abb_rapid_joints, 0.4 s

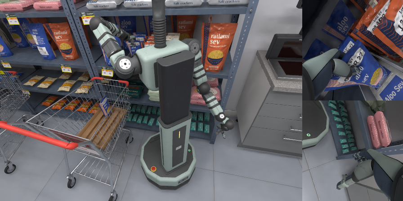R joints -16 12 8 44 16 84 28, -213 -355 564, -19 -13 -97, 94 -30 -15, 81, tips 13 -10 103, 18 89 104, 3 90 105, -11 90 102. L joints 131 12 37 92 0 -6 -45, 581 -30 1071, 16 -20 -97, -62 74 -26, 4, tips 12 -30 104, 18 -47 105, 3 -46 105, -11 -41 103. Torso joints 755. Base. Camera -704 392 1631, 69 -28 -67, -44 -89 -8
T_ROB_R: MoveAbsJ [-16.3,12.3,8.3,43.6,16.3,84.1,27.9], vmax, fine, tool0;
T_ROB_R: g_MoveTo 80.6;
T_ROB_R: Set_thumb [12.5,-10.4,103.3];
T_ROB_R: Set_index [17.7,89.0,104.3];
T_ROB_R: Set_middle [3.3,89.6,105.3];
T_ROB_R: Set_ring [-10.5,89.9,102.2];
T_ROB_L: MoveAbsJ [130.6,11.8,37.2,92.2,0.5,-5.9,-45.0], vmax, fine, tool0;
T_ROB_L: g_MoveTo 4.1;
T_ROB_L: Set_thumb [12.4,-29.7,104.3];
T_ROB_L: Set_index [17.5,-46.9,105.4];
T_ROB_L: Set_middle [3.2,-45.8,105.3];
T_ROB_L: Set_ring [-11.1,-41.3,102.7];
Set_torso [755.4];
Set_base [0.0,0.0,0.0];

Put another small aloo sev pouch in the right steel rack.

T_ROB_L: MoveAbsJ [129.1,10.2,37.5,90.0,0.5,-5.8,-44.6], vmax, fine, tool0;
T_ROB_L: g_MoveTo 0.0;
T_ROB_L: Set_thumb [12.5,-32.2,103.4];
T_ROB_L: Set_index [17.3,-44.6,104.6];
T_ROB_L: Set_middle [3.2,-45.4,105.1];
T_ROB_L: Set_ring [-10.9,-41.1,102.3];
